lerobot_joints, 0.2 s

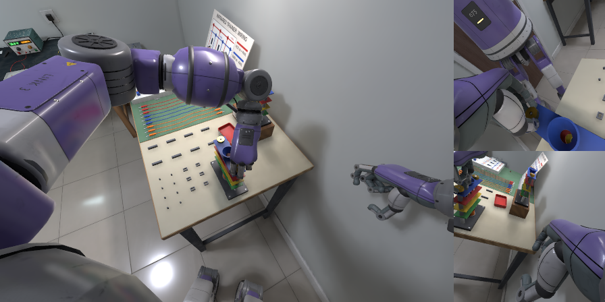R joints 26 93 -39 133 66 -32 28, 327 -248 202, -7 16 -98, 91 42 0, 30, tips 16 16 107, 16 78 108, 6 44 74, -10 40 66. L joints 92 25 -100 89 117 -88 -112, 345 57 170, 0 -1 -100, 99 14 0, 17, tips 15 -30 124, 24 -61 125, 6 -61 125, -11 -43 56. Torso joints 523. Base. Camera 93 19 605, 56 16 -82, 27 -96 0
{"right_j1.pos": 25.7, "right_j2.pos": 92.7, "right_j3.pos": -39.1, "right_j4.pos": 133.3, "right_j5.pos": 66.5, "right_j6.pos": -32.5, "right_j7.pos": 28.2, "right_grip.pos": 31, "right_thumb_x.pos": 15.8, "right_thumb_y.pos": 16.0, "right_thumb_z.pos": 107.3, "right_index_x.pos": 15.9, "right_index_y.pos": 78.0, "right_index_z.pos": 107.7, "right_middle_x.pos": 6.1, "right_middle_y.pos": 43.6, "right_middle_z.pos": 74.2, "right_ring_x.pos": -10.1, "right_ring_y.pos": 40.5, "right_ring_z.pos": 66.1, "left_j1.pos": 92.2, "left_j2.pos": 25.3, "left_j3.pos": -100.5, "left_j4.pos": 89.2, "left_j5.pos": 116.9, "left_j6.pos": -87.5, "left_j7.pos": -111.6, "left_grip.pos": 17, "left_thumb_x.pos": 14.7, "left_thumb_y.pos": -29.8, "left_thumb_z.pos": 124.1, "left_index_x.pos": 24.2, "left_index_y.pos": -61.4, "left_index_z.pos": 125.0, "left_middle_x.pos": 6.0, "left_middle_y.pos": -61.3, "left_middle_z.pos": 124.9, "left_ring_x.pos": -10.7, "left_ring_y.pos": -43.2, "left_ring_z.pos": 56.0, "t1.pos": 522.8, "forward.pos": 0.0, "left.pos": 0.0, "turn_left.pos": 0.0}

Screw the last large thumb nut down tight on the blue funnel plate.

{"right_j1.pos": 25.8, "right_j2.pos": 92.9, "right_j3.pos": -39.0, "right_j4.pos": 133.4, "right_j5.pos": 66.5, "right_j6.pos": -32.4, "right_j7.pos": 28.3, "right_grip.pos": 31, "right_thumb_x.pos": 15.2, "right_thumb_y.pos": 15.8, "right_thumb_z.pos": 106.9, "right_index_x.pos": 15.7, "right_index_y.pos": 78.1, "right_index_z.pos": 107.7, "right_middle_x.pos": 6.1, "right_middle_y.pos": 43.7, "right_middle_z.pos": 74.2, "right_ring_x.pos": -10.1, "right_ring_y.pos": 40.5, "right_ring_z.pos": 66.2, "left_j1.pos": 95.5, "left_j2.pos": 17.7, "left_j3.pos": -105.3, "left_j4.pos": 87.1, "left_j5.pos": 113.7, "left_j6.pos": -96.3, "left_j7.pos": -130.0, "left_grip.pos": 2, "left_thumb_x.pos": 14.7, "left_thumb_y.pos": -42.8, "left_thumb_z.pos": 120.2, "left_index_x.pos": 22.8, "left_index_y.pos": -56.1, "left_index_z.pos": 123.3, "left_middle_x.pos": 5.8, "left_middle_y.pos": -51.6, "left_middle_z.pos": 121.3, "left_ring_x.pos": -10.7, "left_ring_y.pos": -43.3, "left_ring_z.pos": 56.0, "t1.pos": 522.2, "forward.pos": 0.0, "left.pos": 0.0, "turn_left.pos": 0.0}
